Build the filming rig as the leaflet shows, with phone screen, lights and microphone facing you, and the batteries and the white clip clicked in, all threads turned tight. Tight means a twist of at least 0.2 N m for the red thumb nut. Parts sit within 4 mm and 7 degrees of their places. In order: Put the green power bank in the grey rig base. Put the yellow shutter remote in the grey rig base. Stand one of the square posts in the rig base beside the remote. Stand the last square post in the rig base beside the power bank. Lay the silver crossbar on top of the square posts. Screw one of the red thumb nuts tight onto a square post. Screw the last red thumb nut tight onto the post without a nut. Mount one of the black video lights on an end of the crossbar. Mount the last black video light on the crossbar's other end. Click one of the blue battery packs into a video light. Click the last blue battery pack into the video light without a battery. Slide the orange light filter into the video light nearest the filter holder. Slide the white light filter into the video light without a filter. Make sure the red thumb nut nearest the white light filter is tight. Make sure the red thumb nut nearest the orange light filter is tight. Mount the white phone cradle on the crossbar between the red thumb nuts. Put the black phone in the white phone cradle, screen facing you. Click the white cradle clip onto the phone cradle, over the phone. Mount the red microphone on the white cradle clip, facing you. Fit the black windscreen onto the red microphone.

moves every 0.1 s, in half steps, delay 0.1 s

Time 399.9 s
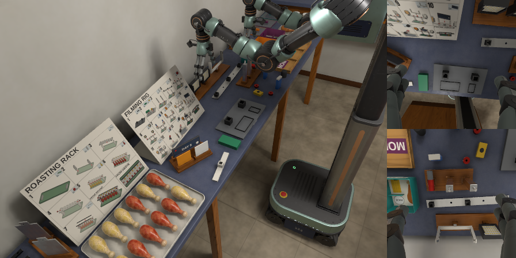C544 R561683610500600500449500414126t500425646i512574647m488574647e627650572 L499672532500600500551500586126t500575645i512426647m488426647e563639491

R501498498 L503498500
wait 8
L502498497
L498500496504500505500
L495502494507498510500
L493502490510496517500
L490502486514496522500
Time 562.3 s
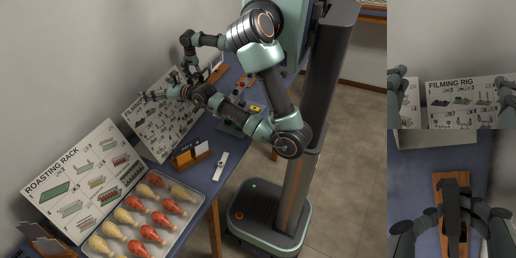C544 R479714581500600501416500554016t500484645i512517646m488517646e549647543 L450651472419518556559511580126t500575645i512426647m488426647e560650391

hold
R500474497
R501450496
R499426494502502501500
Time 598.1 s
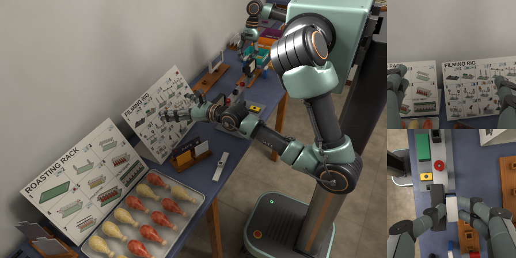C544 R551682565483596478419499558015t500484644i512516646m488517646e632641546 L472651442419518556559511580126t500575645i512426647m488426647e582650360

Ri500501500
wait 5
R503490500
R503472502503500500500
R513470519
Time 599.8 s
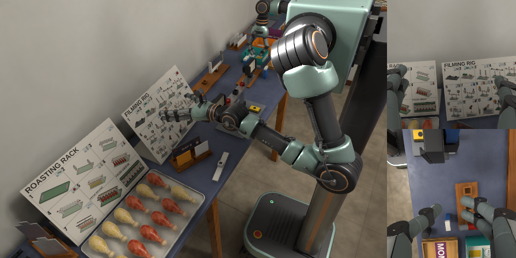C544 R571694591489599489416497555028t500477645i512522646m488522646e643630553 L472651442419518556559511580126t500575645i512426647m488426647e582650360

R552580551511494491500
R551576553511496491500
R546568552509496491500
R539554545509496491500
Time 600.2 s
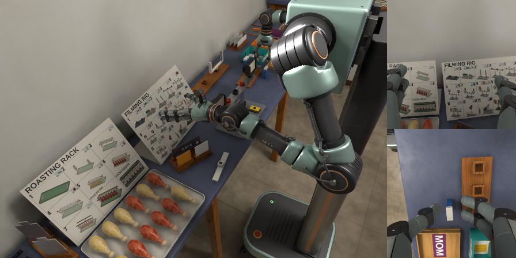C544 R582711603496600496414499552029t500476645i512523646m488522646e638636550 L472650442419518556559511580126t500575645i512426647m488426647e582650360

R530538534507496493500
R518524520506498495500
R507508507
hold
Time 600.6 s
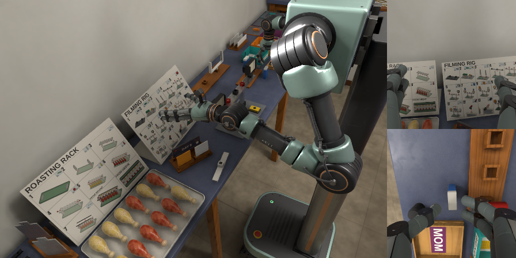C544 R587719610500600500413501550029t500476645i512523646m488522646e634638549 L472651442419518556559511580126t500575645i512426647m488426647e582650360

hold
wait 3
R500496497
hold
hold
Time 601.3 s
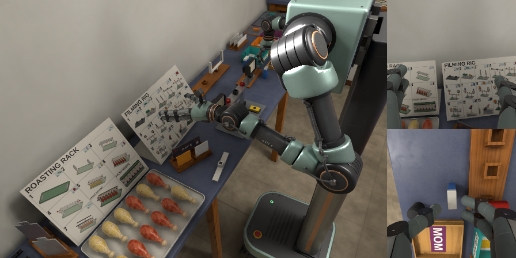C544 R587719609501600500413501550029t500476645i512523646m488522646e634638549 L472651442419518556559511580126t500575645i512426647m488426647e582650360

hold
R500516497502500501500
R498534499500500503500t500504500i500496500m500497500
R500536497t500512500i500489500m500489500
R498524499t500506500i500495500m500495500
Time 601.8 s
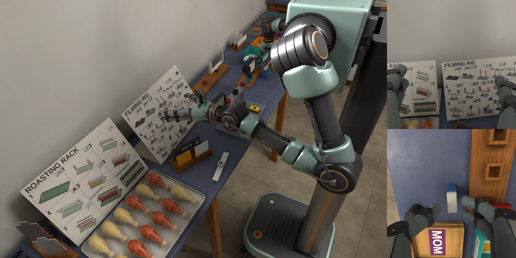C544 R587724610499600500413500550025t500479645i512521646m488521646e631640548 L472651442419518556559511580126t500575645i512426647m488426647e582650360

R501514498t500510496i500492498m500492498
Rt500524487i500481492m500482492
Rt500535477i500471485m500471485
Rt500535476i500470484m500470484
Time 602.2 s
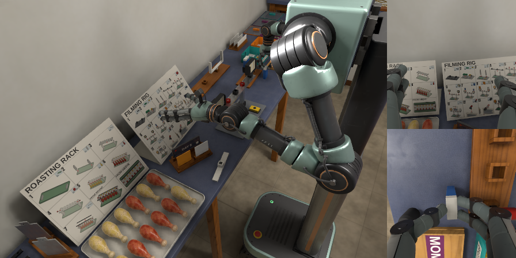C544 R587727610500600500413500550010t500487644i512514646m488514645e629640548 L472651442419518556559511580126t500575645i512426647m488426647e582650360

Ri500470484m500470484
R500496497t500534477
hold
hold
